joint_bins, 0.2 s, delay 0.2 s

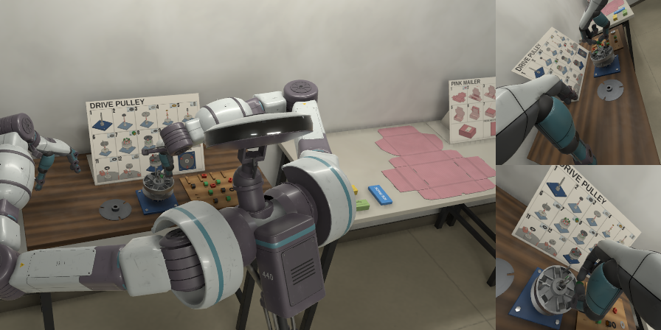R joints 123 41 -102 124 52 -98 105, 661 -120 133, -1 -10 -99, 92 -40 3, 1, tips 24 42 133, 27 71 135, 9 56 79. L joints 87 43 -43 88 90 -84 -42, 784 217 152, 0 0 -100, -23 97 0, 119, tips 22 14 152, 30 -129 154, 5 -130 155. Torso joints 421. Camera -622 759 1326, 58 -57 -59, -62 -77 13

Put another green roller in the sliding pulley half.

128 127 128 127 129 128 128 0 128 128 128 128 128 128 128 128 128 128 128 128 128 128 128 128 254 128 128 128 128 128 128 128 128 128 128
